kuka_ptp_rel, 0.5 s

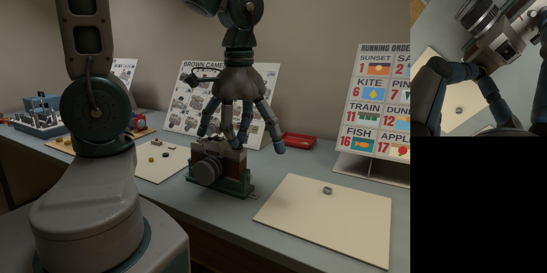R joints -46 83 -6 126 0 61 -38, 394 -44 138, 0 0 -100, 100 3 0, 6, tips 0 -13 157, 98 0 156, 0 13 158, -97 0 156. Torso joints 532. Base. Camera -90 -313 350, 75 56 -35, 59 -81 -3

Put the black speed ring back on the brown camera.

PTP_REL {A1 0.02, A2 -0.07, A3 0.45, A4 0.45, A5 0.01, A6 -0.89, A7 0.04}
GRIP(0.0)
SET_thumb({thumb_x 0.0, thumb_y -0.9, thumb_z 0.6})
SET_index({index_x 1.1, index_y 0.0, index_z -0.5})
SET_middle({middle_x 0.0, middle_y 1.2, middle_z 1.2})
SET_ring({ring_x -1.5, ring_y 0.0, ring_z -1.0})
